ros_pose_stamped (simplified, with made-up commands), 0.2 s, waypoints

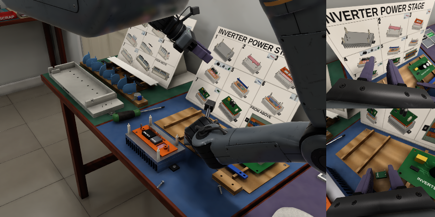R 358 30 26, 62 45 -64, 59 -81 0, 40. L 549 170 207, 54 -55 -64, -71 -70 0, 34. Base. Camera -281 -431 601, 62 60 -51, 70 -72 -1
right_pose: {position: {x: 0.3580, y: 0.0302, z: 0.0260}, orientation: {x: -0.861, y: -0.280, z: -0.404, w: 0.131}}
right_gripper: {position: 0.0400}
left_pose: {position: {x: 0.5493, y: 0.1698, z: 0.2072}, orientation: {x: 0.836, y: -0.348, z: 0.391, w: 0.164}}
left_gripper: {position: 0.0340}
base: {forward: 0.0000, left: 0.0000, turn_left: 0.000}

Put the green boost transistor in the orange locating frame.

right_pose: {position: {x: 0.3577, y: 0.0305, z: 0.0260}, orientation: {x: -0.861, y: -0.280, z: -0.403, w: 0.132}}
right_gripper: {position: 0.0221}
left_pose: {position: {x: 0.5493, y: 0.1699, z: 0.2072}, orientation: {x: 0.836, y: -0.348, z: 0.391, w: 0.163}}
base: {forward: 0.0000, left: 0.0001, turn_left: 0.000}
